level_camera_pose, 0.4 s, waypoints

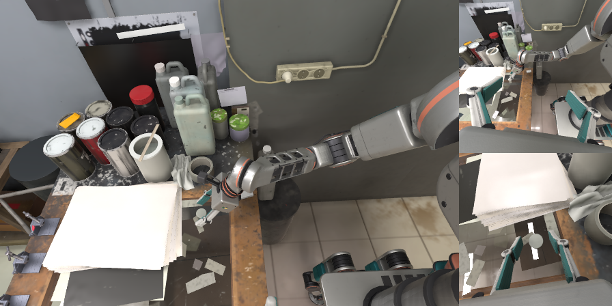R -141 797 375, -58 81 -1, -2 -1 100, 65. L 105 406 46, -5 57 82, 98 20 -8, 144. Camera 828, -5 79 61, 100 6 0
R465699344442581499498499600065 L526601261495557582598520492144

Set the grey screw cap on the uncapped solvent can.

R464700344441581499498499600065
